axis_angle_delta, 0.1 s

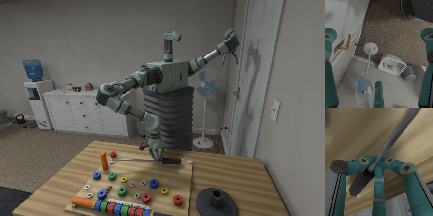R 343 -399 62, 2 4 -100, -79 61 1, 4, tips 0 -18 146, 5 3 145, -4 3 145. L 189 577 510, 0 0 -100, 0 -100 0, 142, tips 0 82 147, 71 -41 147, -71 -41 147. Base. Camera 963 -871 671, -72 60 -35, 65 75 -4

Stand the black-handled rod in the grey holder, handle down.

right position: 2.3 0.2 4.7; rotation: 0.57 0.12 -0.81 9.3; gripper: 2.2; thumb: 0.0 2.4 -1.4; index: -2.7 -1.6 -2.4; middle: 2.7 -1.7 -2.5
left position: 0.0 0.0 0.0; rotation: -0.55 -0.78 0.29 0.1
base: 0.0 0.0 0.0
